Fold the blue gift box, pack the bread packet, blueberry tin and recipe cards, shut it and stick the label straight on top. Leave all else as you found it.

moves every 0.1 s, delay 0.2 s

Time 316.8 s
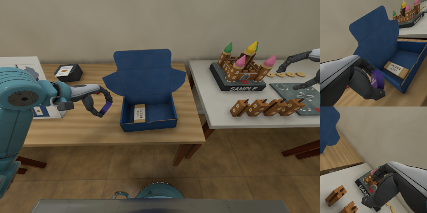C551 R614561326493597525472474592060t515509624i521584625m504584625e633526221 L450587315514599499469503405053t515489625i521421626m504421625e389586260 E500552

L550504512509520517500
L550506514511520516500
L548508516513521515500
L547509518514521514500
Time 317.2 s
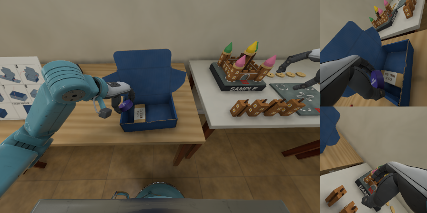C551 R614562326493597525472474592060t515509624i521584625m504584625e633526221 L467588319493599509446504416053t515489625i521421626m504421625e400584274 E500552

L546510520514520513500
L541510519513518511500t501490499
L535510516512515508500
L525508512509511505500
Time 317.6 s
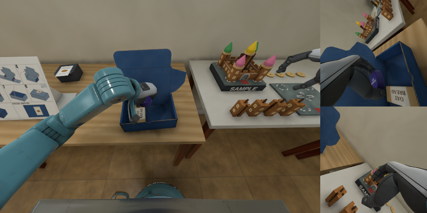C551 R613562326493597525472474592060t515509624i521584625m504584625e633526221 L488592328478591535421505439053t515489625i521421626m504421625e416582286 E500552

L516505508506508503500
L508502504
L502501501501501500500
hold
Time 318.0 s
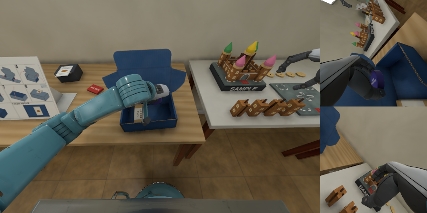C551 R614562326492597525472474592060t515509624i521584625m504584625e633526221 L496594332478586546414505449053t516488625i521421626m504421625e421581287 E500552

hold
hold
L500506500
L500512500
L499522500
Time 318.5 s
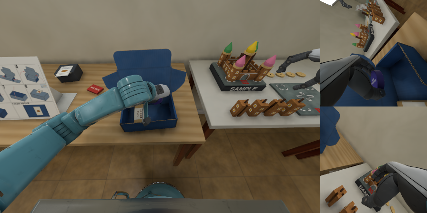C551 R614562326492597525472474592060t515509624i521584625m504584625e633526221 L496594332478586547414506449053t516488625i521421626m504421625e420582287 E500552

L499529500500501500500
L500535499
L500536500
L500533500
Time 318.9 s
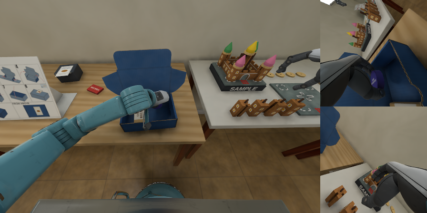C551 R614562326492597525472474592060t515509624i521584625m504584625e633526221 L496606332478586547414505449053t516488625i521421626m504421625e418587283 E500552

L500528500
L500522499
L500517500
L500512500
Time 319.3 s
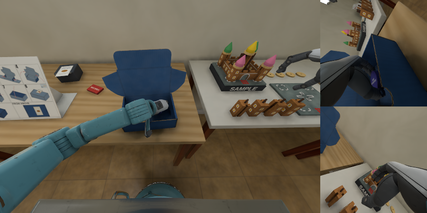C551 R614562326492597525472474592060t515509624i521584625m504584625e633526221 L495618332478586547414505449053t516488625i521421626m504421625e417591278 E500552

L500508500t500492500i500504500
Lt500497500i500501500m500501500
Lt500501500i500499500m500499500
Lt500501500m500498500
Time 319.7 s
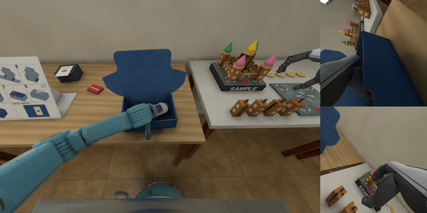C551 R614562326492597525472474592060t515509624i521584625m504584625e633526221 L495622332478586547414505449053t516489625i521420626m504421625e417593277 E500552

Lt500502500i500498500m500498500
Lt500502500i500497500m500497500
L500500500t500505500i500493500m500493500
Li500493500m500493500
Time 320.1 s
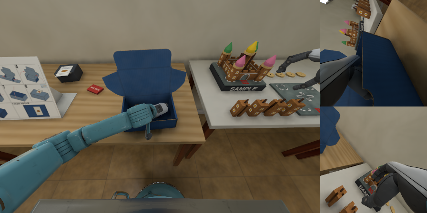C551 R614562326492597525472474592060t515509624i521584625m504584625e633526221 L495621332478586547414505449057t516491625i521419626m504419626e417593277 E500552

hold
hold
hold
hold
L500496500
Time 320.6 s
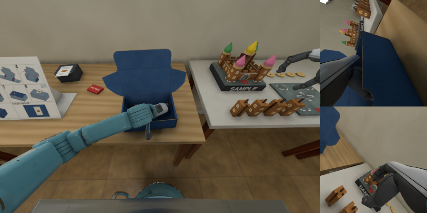C551 R614562326492597525472474592060t515509624i521584625m504584625e633526221 L495621332478586547414505449069t516495625i521411626m504412626e417593277 E500552

L500490500
L500482500
L500474500
L500464500e502485515
L498458499t500503500i500496500m500496500
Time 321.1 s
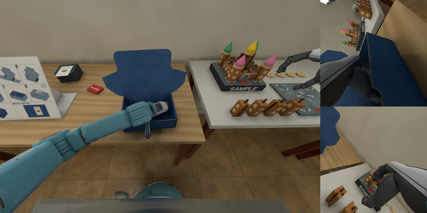C551 R614562326492597525472474592060t515509624i521584625m504584625e633526221 L495616332478586547414505449069t516495625i521411626m504412626e417590279 E500552

L490458496499500500500t500509500i500491500m500490500
L479463493498501499500t500511500i500489500m500489500
L464472488498501499500
L452481485497501499500
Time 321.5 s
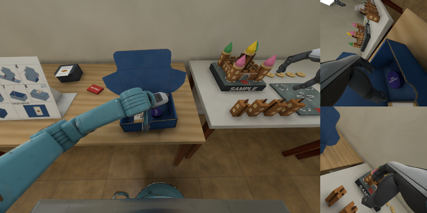C551 R613562326492597525472474592060t515509624i521584625m504584625e633526221 L493600331479586546414505450081t515501625i521405626m504405626e415584284 E500552

L441490483496501498500
L435495484495501498500
L431498486495500498500
L430499489495498498500
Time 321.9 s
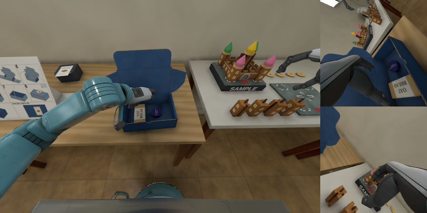C551 R614562326492596525472474592060t515509624i521584625m504584625e633526221 L472593325482589543413506451092t515507625i521400626m504400626e393578273 E500552

L430500494495496498500
L431500499495495498500
L431501505496493498500
L432503511497492499500
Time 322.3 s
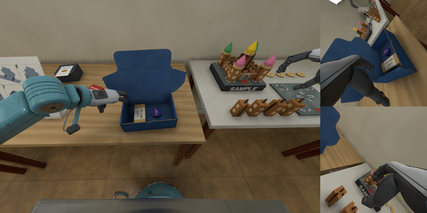C551 R614562326492596525472474592060t515509624i521584625m504584625e634526221 L443592321483592536415505448092t515507625i521400626m504400626e370562251 E500552

L436506520498490499500
L442509529498488499500
L450512539499486500500
L458514548499485500500e510528524
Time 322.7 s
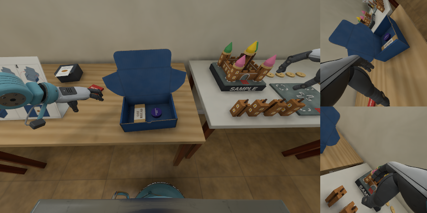C551 R614562326492596525472474592060t515509624i521584625m504584625e633526221 L416594327482594530422505438092t515507625i521400626m504400626e365549240 E500552

L468517556500485500500
L476518562500485501500
L483520565500485501500
L488519566500486501500
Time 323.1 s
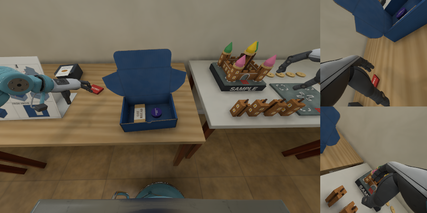C551 R614561326492597525472474592060t515509624i521584625m504584625e634526221 L399600348477594525436505423092t515507625i521400626m504400626e372563254 E500552

L493517560501488501500
L496514552501490502500
L499510538501492502500
L500506526501495501500
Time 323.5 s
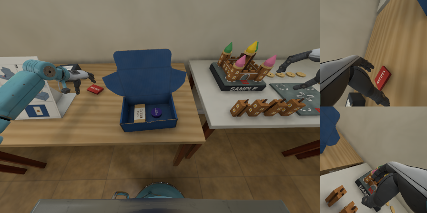C551 R614561326493597525472474592060t515509624i521584625m504584625e633526221 L394608373473594519452504412092t515507625i521400626m504400626e388569275 E500552

L501503513
hold
hold
hold
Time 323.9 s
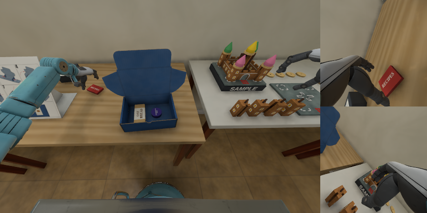C551 R614561326493597525472474592060t515509624i521584625m504584625e633526221 L393610382471594518457504410092t515507625i521400626m504400626e394568281 E500552

hold
L500504501
L501510501t500496501i500503501m501501500
L501517501t500499500i500501500
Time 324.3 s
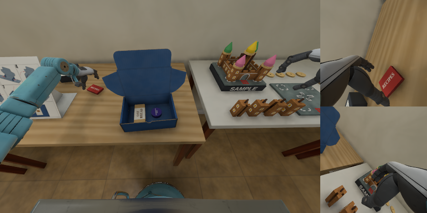C551 R614561326492597525472474592060t515509624i521584625m504584625e633526221 L394610382471594518457504410092t515507625i521400626m504400626e394568281 E500552

L501522502500501500500t500497500i500503500m500504500
L501523501m500504500
L501520500t500498499i500502499m500504499
L501515500t500497500i500503500m500502500
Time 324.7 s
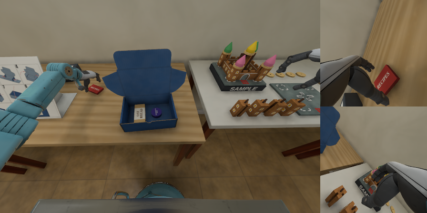C551 R614561326492597525472474592060t515509624i521584625m504584625e633526221 L394619382471594518456504410086t516503625i521403626m504403626e397571282 E500552

L500510500i500501500
L500505500t499499500i500501500
Lt500498500m500502500
Lt500494501i500504501m500503500
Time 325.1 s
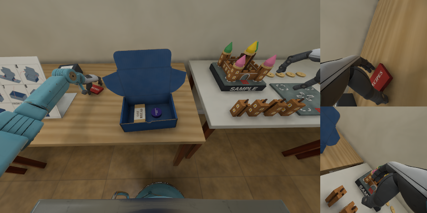C551 R614561326492597525472474592060t515509624i521584625m504584625e633526221 L394623383471594519456504410081t515501625i521405626m504405625e398572282 E500552

L499502500
Lt500491501i500505501m500503500
Li500503500
hold
Lt501494500i500501500m500501500
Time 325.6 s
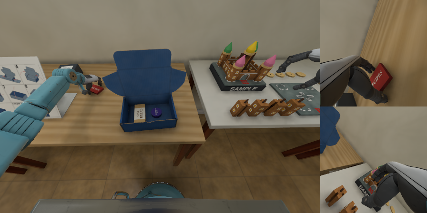C551 R614561326492596525472474592060t515509624i521584625m504584625e633526221 L394623382471594518456504410074t514498625i521410627m504409625e398572282 E500552

Lt502494500i500501500m500502500
Lt502494500i500502500
Lt502494500m500502500
Lt502494500i500503500m500502500
Lt502494500m500503500
Lt502494500i500503499
Lt502494500i500503499m500503500
Lt502493499i500503499m500503499
Lt502492500i500504500m500505500
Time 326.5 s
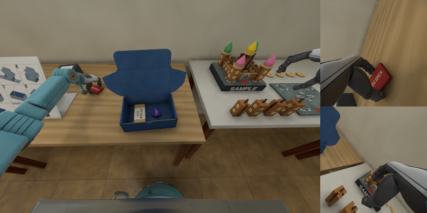C551 R614561326492596525472474592060t515509624i521584625m504584625e633526221 L394623382471594518456504410059t514490625i520417626m504415625e398572282 E500552

Lt502492500i500505500m500505500
Lt502492500i500506500m500505500
Lt502491499
L500500500500500500500m500504499
Lt502490499
Li500505499
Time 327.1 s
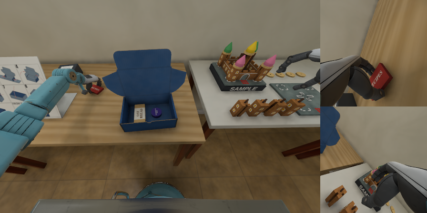C551 R614561326492597525472474592060t515509624i521584625m504584625e633526221 L394623382471594518456504410054t514488624i521419626m504419625e398572282 E500552

Lm500504500
hold
hold
L500497500
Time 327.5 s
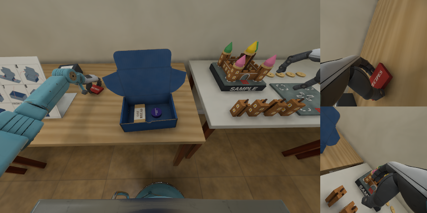C551 R614561326492597525472474592060t515509624i521584625m504584625e633526221 L394623382471594518456504410054t514488624i521419625m504419625e398572282 E500552

L500492500
L500485498
L500478494500501500500t499490499
L501473484500503500500
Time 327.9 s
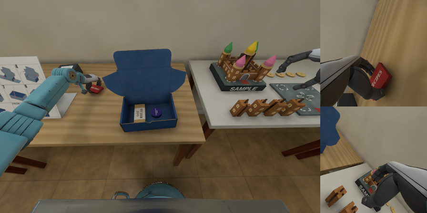C551 R614561326492597525472474592060t515509624i521584625m504584625e633526221 L394621382471594518456504410054t515488624i521419625m504419625e397572281 E500552

L501470473500505499500
L502472460500507499500
L504474450500508500500
L507477444500509500500
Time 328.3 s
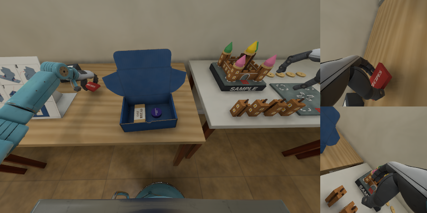C551 R614561326492597525472474592060t515509624i521584625m504584625e633526221 L394610374472594520452504412054t514488624i521419625m504419626e386570271 E500552

L510479442499510499500
L515481442499510499500
L519482442499510499500
L524484446499510500500
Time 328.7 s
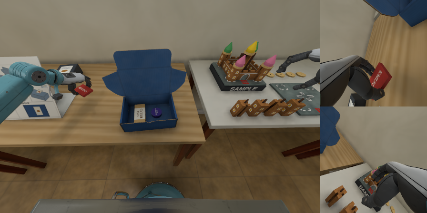C551 R614561326492596525472474592060t515509624i521584625m504584625e634526221 L398600351474594524441505419054t514488624i521419625m504419626e371563252 E500552

L530486452499509500500
L539490460499508499500
L547493467499507499500
L554495475500506499500e504513510
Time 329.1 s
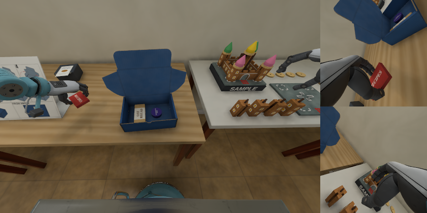C551 R614561326492596525472474592060t515509624i521584625m504584625e634526221 L406594332477594527432504427054t514488624i521419625m504419626e365551241 E500552

L558496482500506499500
L561498490500505499500
L562499496499505499500
L562499501499504500500
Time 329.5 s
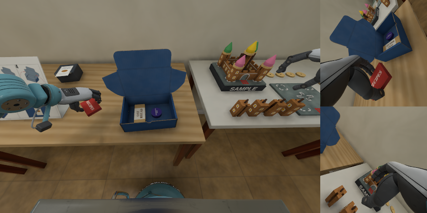C551 R614562326493597525472474592060t515509624i521584625m504584625e634526221 L431592321480594529425504434054t514488624i521419625m504419626e369560248 E500552

L562499505500504500500
L562500510500504500500
L561502513500503500500
L560503516500502500500
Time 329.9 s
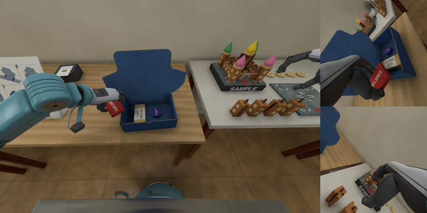C551 R614562326493597525472474592060t515509624i521584625m504584625e633526221 L457592321482594529421504439054t514488624i521419625m504419626e388576269 E500552

L559504519500502499500
L554504520501502499500
L547505519
L535504515
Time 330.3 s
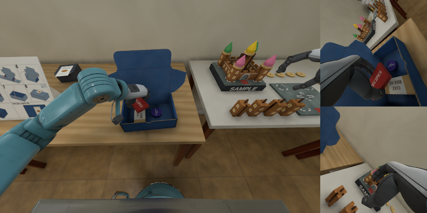C551 R614562326493597525472474592060t515509624i521584625m504584625e633526221 L482593328483594529419504441054t514488624i521419625m504419626e410581284 E500552

L524503511500501499500
L513502506
hold
hold
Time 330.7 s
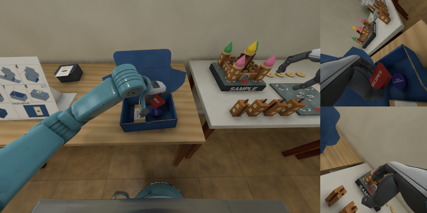C551 R613562326493597525472474592060t515509624i521584625m504584625e633526221 L495595334483594530419504442054t514488624i521419625m504419626e421581288 E500552

hold
hold
L499506501
L499513500
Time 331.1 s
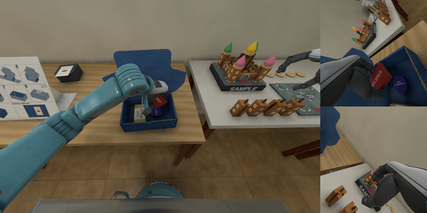C551 R614562326492597525472474592060t515509624i521584625m504584625e633526221 L496595334484594530419505442054t514488624i521419625m504419626e421581288 E500552

L499524500
L499532500
L500535500
L500533500
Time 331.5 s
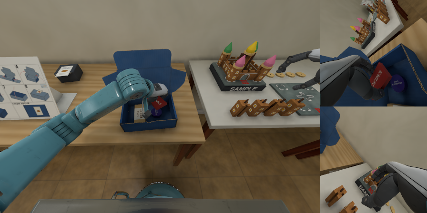C551 R614562326492597525472474592060t515509624i521584625m504584625e633526221 L495602334484594530419505442054t514488624i521419625m504419626e419585285 E500552

L500527500e497508493
L500520500
L500513500
L500508500t500493500i500504500m500504499
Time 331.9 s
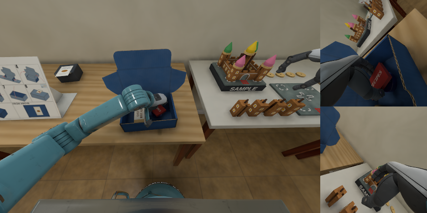C551 R614561326492597525472474592060t515509624i521584625m504584625e633526221 L495614334484594530419504442054t514488624i521419625m504419626e418588281 E500552

L500505499500500501500t500498500i500501500m500501500
L500502500t500501500i500499500m500499500
Lt500501500i500498500m500498500
Lt500502500i500498500m500498500
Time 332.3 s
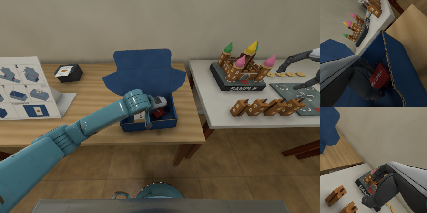C551 R614561326492597525472474592060t515509624i521584625m504584625e633526221 L495617334483594530419504442055t514488624i521419625m504419625e418589280 E500552

Lt500502500i500497500m500497500
Lt501505500i500495500m500495500
Lt501506500i500494500m500494500
Lm500495500
hold
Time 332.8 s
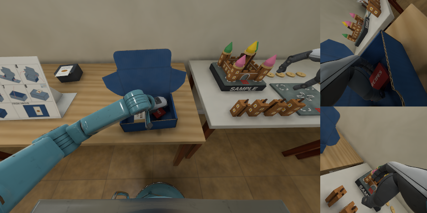C551 R614561326492597525472474592060t515509624i521584625m504584625e633526221 L495618334483594530419504442064t514492624i521414625m504414626e418589280 E500552

hold
hold
R494500501501497499500t500498500i500502500m500503500 L500495500
R487500503501493498500t500495500i500505500m500505500 L500490500
R477500506502487497500 L500482500
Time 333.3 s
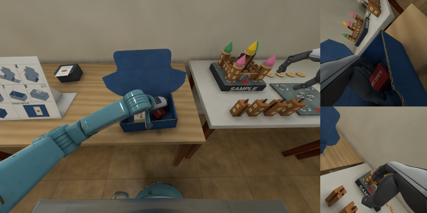C551 R613561326493596525470474592061t515509624i521585625m504585625e633527221 L495617334483594530419504442071t514496624i521411625m504410626e418589281 E500552

R468500508503481496500 L500474500t501500500m500501500
R459500510504476495500 L498464500501501500500
R453500511505473495500 L495458499501503499500
R450500512506471495500 L488455499502508499500
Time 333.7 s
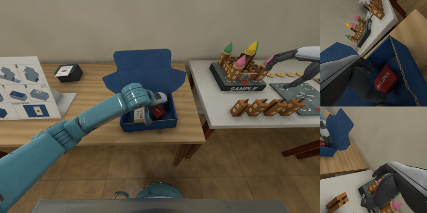C551 R600561329492596527447473580069t515505624i521589625m504589625e635535230 L495606334483594531418504443070t515496624i521411625m504411626e418585284 E500552

R450500512507471496500 L480455498503514498500
R450500512508471496500 L471457496505520497500
R450500512508471497500 L463459495506525496500
R450501512508471498500e476520547 L459461496506527495500
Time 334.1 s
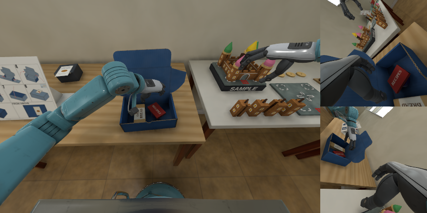C551 R579561335486594532418471549070t515505624i521589625m504589625e630551249 L488588333492592537409509459070t515496624i521411625m504411626e408577285 E500552

R451501512508471499500e473515545 L458462497506528493500
R452500512508472500500 L457464499505529492500
R451500512508472501500 L455466503505529492500
R451501513508471502500 L454471510504529492500
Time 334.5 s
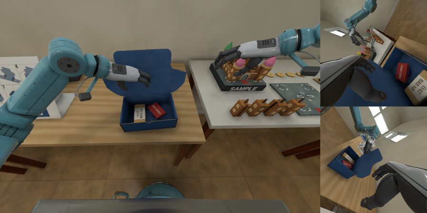C551 R558561340473590534405469507070t515505624i521589625m504589625e619558268 L471572332517588544402519499070t515496624i521411625m504411626e390569277 E500552

R451501513508471503500 L455477516503528492500
R452501514508472504500 L460486520502526492500
R453501514507472504500 L467494521501522493500
R457501512506475504500 L477499518501516495500
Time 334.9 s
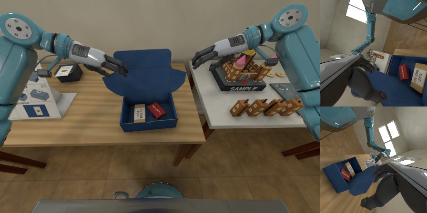C551 R537561345456585529412467465070t515505624i521589625m504589625e602560285 L454561337543583536412529538070t515496624i521411625m504411626e389564278 E500552

R463500510505479504500 L485502514500511497500
R474500507504485503500 L493503507
R483500505503490502500 L498502503500501500500
R492500503501495501500
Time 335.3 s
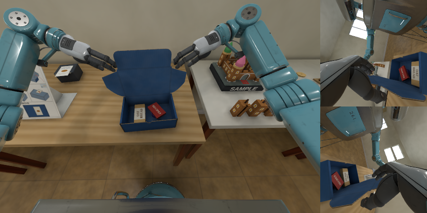C551 R522561349444580519430466437070t515505624i521589625m504589625e583555296 L448561343554580528422534552070t515496624i521411625m504411626e394561284 E500552

hold
hold
hold
R499506500501500499500 L501506500
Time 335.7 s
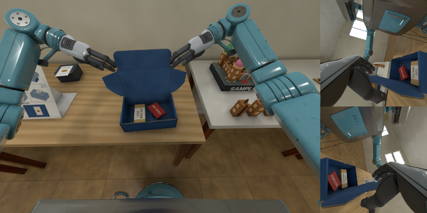C551 R519561350442580517433466434070t515505624i521589625m504589625e579553298 L448561343553580529422534552070t515496624i521411625m504411626e394562284 E500552

R497512501 L502512501500500501500
R495520503501499499500 L504520503500501502500
R494526503501499499500t500504500i500497500m500497500 L505526504501501502500t500497500i500503500m500503500
R493528503501501498500m500499500e499509498 L504528504501499502500i500502500m500501500
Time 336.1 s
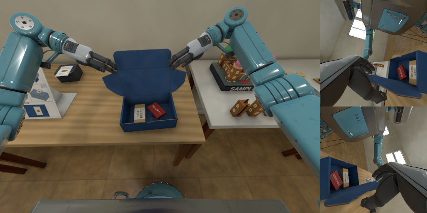C551 R518566350443580518433468433070t515505624i521589625m504589625e579555298 L448566343552580529421533553070t515496624i521411625m504411626e394563284 E500552

R494524502501503498500t501509500i499494500m500497500 L504524502500496501500t500492500i500506500m500503499
R496516501500508498500t500501500i500499500m500499500 L503516500500491501500t500499500i500501500m500501500
R498509500499513499500t500506500i500496500m500497500 L502509499499486501500t500494500i500505500m500503500
R500503498498517499500t500510500i500493500m500495500 L500503499498483501500t500490500i500507500m500505500
